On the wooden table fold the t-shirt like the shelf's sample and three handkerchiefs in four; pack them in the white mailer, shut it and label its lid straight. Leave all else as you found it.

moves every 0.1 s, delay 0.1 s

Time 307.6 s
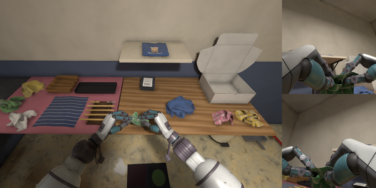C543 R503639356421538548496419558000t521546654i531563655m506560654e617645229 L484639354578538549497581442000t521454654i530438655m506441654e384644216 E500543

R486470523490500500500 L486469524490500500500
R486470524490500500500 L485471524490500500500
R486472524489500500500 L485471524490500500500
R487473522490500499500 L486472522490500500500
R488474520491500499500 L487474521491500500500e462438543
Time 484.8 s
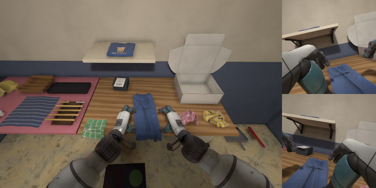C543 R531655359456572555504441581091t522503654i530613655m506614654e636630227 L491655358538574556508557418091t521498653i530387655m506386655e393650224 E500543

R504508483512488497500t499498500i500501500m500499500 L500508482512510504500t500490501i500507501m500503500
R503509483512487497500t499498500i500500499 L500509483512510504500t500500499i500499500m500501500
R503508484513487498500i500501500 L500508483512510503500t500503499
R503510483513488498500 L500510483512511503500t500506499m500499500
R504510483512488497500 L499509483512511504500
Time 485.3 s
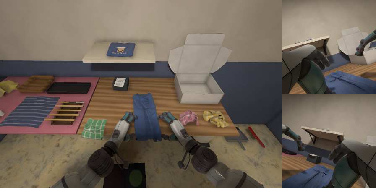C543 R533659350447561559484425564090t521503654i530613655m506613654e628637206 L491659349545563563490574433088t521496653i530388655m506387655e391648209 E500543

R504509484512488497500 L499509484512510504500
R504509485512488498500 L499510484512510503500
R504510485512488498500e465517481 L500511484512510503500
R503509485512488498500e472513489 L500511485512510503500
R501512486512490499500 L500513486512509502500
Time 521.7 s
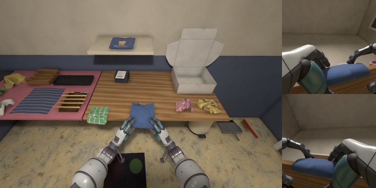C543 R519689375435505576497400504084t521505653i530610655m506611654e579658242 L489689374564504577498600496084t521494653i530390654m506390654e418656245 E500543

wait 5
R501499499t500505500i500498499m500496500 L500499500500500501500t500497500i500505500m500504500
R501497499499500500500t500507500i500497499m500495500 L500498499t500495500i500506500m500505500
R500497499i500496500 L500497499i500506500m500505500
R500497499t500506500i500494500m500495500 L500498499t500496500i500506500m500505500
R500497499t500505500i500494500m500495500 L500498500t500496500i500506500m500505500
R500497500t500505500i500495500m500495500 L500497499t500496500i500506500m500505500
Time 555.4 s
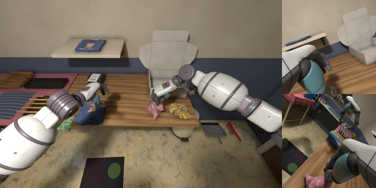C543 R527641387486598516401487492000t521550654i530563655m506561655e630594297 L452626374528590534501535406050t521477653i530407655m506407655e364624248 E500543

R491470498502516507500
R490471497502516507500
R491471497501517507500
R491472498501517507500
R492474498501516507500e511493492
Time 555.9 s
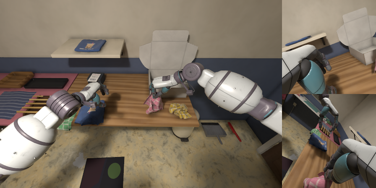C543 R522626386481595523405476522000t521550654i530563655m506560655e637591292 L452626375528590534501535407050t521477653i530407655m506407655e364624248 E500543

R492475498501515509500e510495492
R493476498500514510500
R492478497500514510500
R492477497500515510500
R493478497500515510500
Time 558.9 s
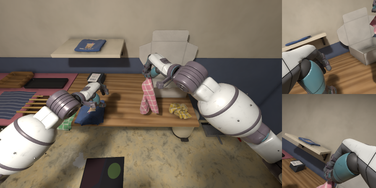C543 R509588382461579547474441577000t522551654i530563655m506559654e625615284 L452626374528590534501535406050t521477653i530407655m506407655e364623248 E500543

hold
hold
hold
hold
hold
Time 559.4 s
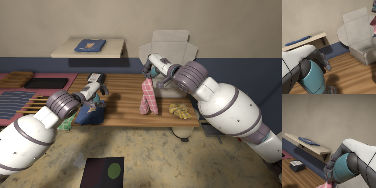C543 R508588382461579547474441577000t522551654i530563655m506559654e625615284 L452626374528590534501535407050t521477653i530407655m506407655e364623248 E500543

hold
hold
hold
hold
hold
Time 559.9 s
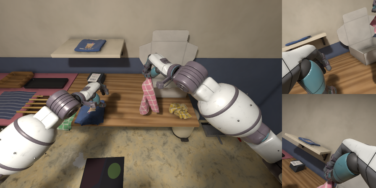C543 R508588382461579547474441577000t522551654i530563655m506559654e625615284 L452626374528590534501535407050t521477653i530407655m506407655e364623248 E500543

hold
hold
hold
hold
hold
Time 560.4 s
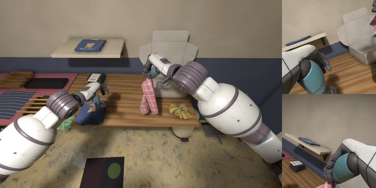C543 R509588382461579547474441577000t522551654i530563655m506559654e625615284 L452626374528590534501535407050t521477653i530407655m506407655e364623248 E500543

hold
hold
hold
hold
L501502498500499497500t501497500i500503500m500503500
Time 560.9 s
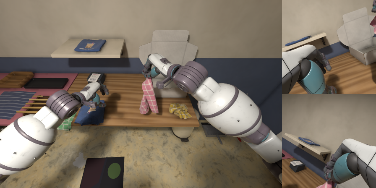C543 R509588382461579547474441577000t522551654i530563655m506559654e625615284 L452626374528590534501535407050t521477653i530407655m506407655e364623248 E500543

L501504497500499493500t501495500i500502500m500501500
L502507495500498489500t501491499i500504500m500502500
L502508493500498486500t500499500i499500500
R500500500 L504509492499497484500t500502500i500501500m500501500
L504509492499497484500m500501500
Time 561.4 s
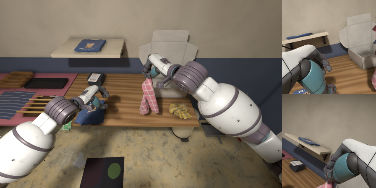C543 R509588382461579547474441577000t522551654i530563655m506559654e625615284 L454629372544583535512533406043t522472653i530410655m506409655e367628239 E500543

L504510492500497484500
L503510492500497484500
L504510493500497484500
L504510493500497484500
L504511492500497484500
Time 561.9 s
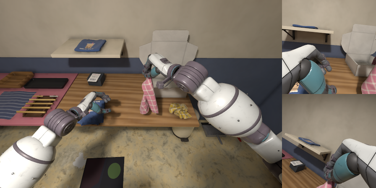C543 R509588382461579547474441577000t522551654i530563655m506559654e625615284 L457633368564567537525527407044t521474653i530410655m506409654e373636226 E500543

L504511492499497484500
L505511492499497484500
L505511492500497484500
L504511492500497484500
L505511492500497484500
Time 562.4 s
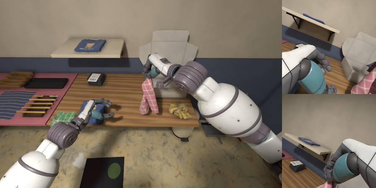C543 R509588382461579547474441577000t522551654i530563655m506559654e625615284 L460637364579546540537517409044t521474653i530410655m506409654e381643214 E500543

L505510492500497484500
L505510492500498484500
L505511493499498484500
L505511493499497484500
L505509494500497487500
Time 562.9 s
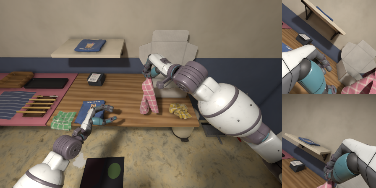C543 R509588382461579547474441577000t522551654i530563655m506559654e625615284 L463642360587523544544504410044t521474653i530410655m506409654e389646205 E500543

L504506495500498491500
L502503498500499495500
hold
hold
hold
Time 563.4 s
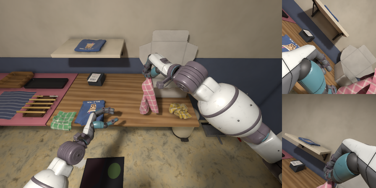C543 R509588382461579547474441577000t522551654i530563655m506559654e625615284 L464643359588515546546500411044t521474653i530410655m506409654e392648202 E500543

R501499500500498500500e505495500 L503500502500503500500
R501497500500496500500e508491500 L507500505500505499500
R500495501500494500500e511486501 L509501510500508499500
R500495502500492500500e513484502 L512503512500510499500
R501494502500491500500 L512502514500511499500
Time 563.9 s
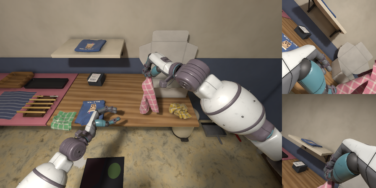C543 R509587383458579544467441574000t522551654i530563655m506560654e629610285 L468644362592514537537500407044t521474653i530410655m506410654e378641215 E500543

R501495501500491501500 L513503513500511498500
R501493501500491501500 L511501512500510498500
R502495501500492501500 L509502510500509499500
R501494501500493500500 L509502510500509500500e471455553
R501496500499493500500 L509502510500508499500e480460550
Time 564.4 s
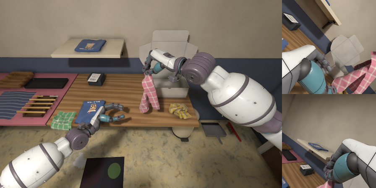C543 R509584383452579538457441569000t522551654i530563655m506560654e634602286 L474645367597511521521500402044t521474653i530410655m506410654e358619242 E500543

R501495501500493500500 L509502509500508499500e487464546
R501495501500492501500 L509502510499509499500e492467544
R501494500500491501500 L511501512500510499500e498471544
R501494501499491500500 L513502513500511499500e503475543
R501493501500491500500 L514503513500511499500
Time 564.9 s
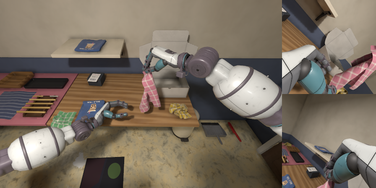C543 R509581383447579530448441562000t522551654i530563655m506560654e638594288 L479646372600508504505499400044t521474653i530410655m506410654e356603265 E500543

R501494501500491500500 L514503513500511499500
R501494501500491500500e504485505 L514503513500511499500
R501493502500491500500e502487506 L513502513500511500500
R501493501500491501500e500491506 L513502513500511500500
R500495501499492501500 L512502511500509499500
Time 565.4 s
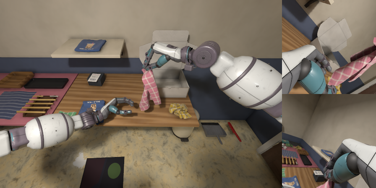C543 R509578383443579522439441552000t522551654i530563655m506560654e640587291 L486647378599506485485500401044t521474653i530410655m506410654e363595285 E500543

R500495501499493500500 L510501508500507499500
R500496500500496500500 L506500505500505500500
hold
R500500499
hold
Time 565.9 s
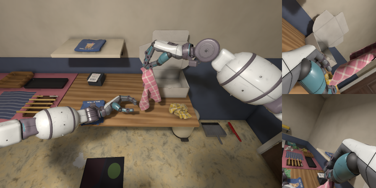C543 R509577383441579518435441549000t522551654i530563655m506560654e639587292 L489647380597505477477500403044t521474653i530410655m506410654e367593291 E500543

hold
hold
hold
hold
hold
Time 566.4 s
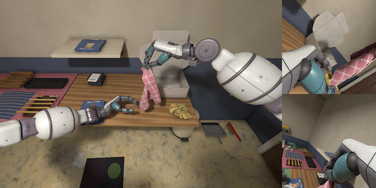C543 R509576383441579518436441549000t522551654i530563655m506560654e639587292 L489647380597505477477500403044t521474653i530410655m506410654e367593291 E500543

hold
hold
hold
hold
hold
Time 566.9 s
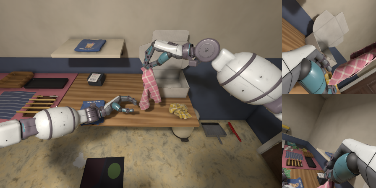C543 R509576383441579518436441549000t522551654i530563655m506560654e639587292 L489647380597505477477500403044t521474653i530410655m506410654e367593291 E500543

hold
hold
hold
hold
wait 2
L504503500
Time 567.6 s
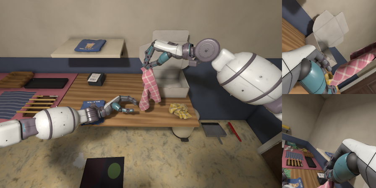C543 R509576383441579518436441549000t522551654i530563655m506560654e639587292 L489647380597505477477500403044t521474653i530410655m506410654e367593291 E500543

L509505501
L516506501
L520506500
L522505498
L521503496
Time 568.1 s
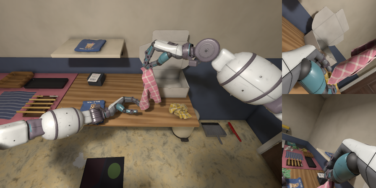C543 R509576383441579518436441549000t522551654i530563655m506560654e639587292 L497650380597505477477500403044t521474653i530410655m506410654e371597293 E500543

L517501496
L512501497
L507500499
hold
hold
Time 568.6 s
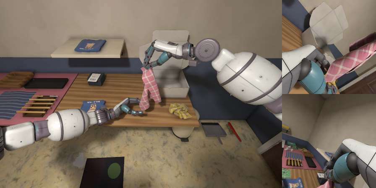C543 R509576383441579518436441549000t522551654i530563655m506560654e639587292 L503650378597505477477500403044t521474653i530410655m506410654e373599294 E500543

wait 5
Lt500496500i500503500m500504500
Lt500495500i500505500m500505500
Lt500495500m500505500
Lt500496500i500505500m500505500
Lt500496500i500505500m500505500
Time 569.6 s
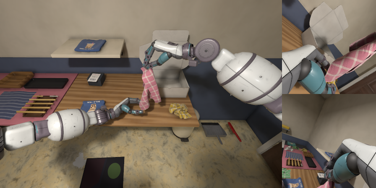C543 R509576383441579518436441549000t522551654i530563655m506560654e639587292 L503650378597505477477500403034t522469653i530415655m506415655e373599294 E500543

Lt500496500i500505500m500505500
Lt500496500i500505500m500505500
Lt500496500i500505500m500505500
Lt500496500i500505500m500505500
Lt499496500i500505500m500505500
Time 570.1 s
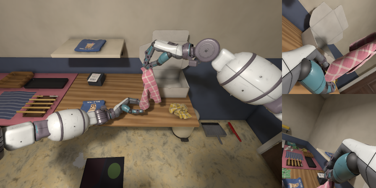C543 R509576383441579518436441549000t522551654i530563655m506560654e639587292 L503650379597505477477500403020t522464653i530423655m506423655e373599294 E500543

Lt499495500i500505500m500505500
Lt500495500i500505500m500505500
Lt500495500i500505500m500505500
Lt500495500i500505500m500505500
Lt500495500i500506500m500505500
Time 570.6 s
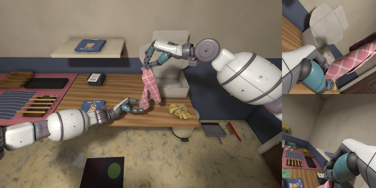C543 R509576383441579518436441549000t522551654i530563655m506560654e639587292 L503650379597505477477500403006t521457653i530430655m506430655e373599294 E500543

Lt500495500i500506500m500505500
Lt500495500
Lt500495500i500504500m500504500
Lt500494500i500505499m500505500
Lt500493500
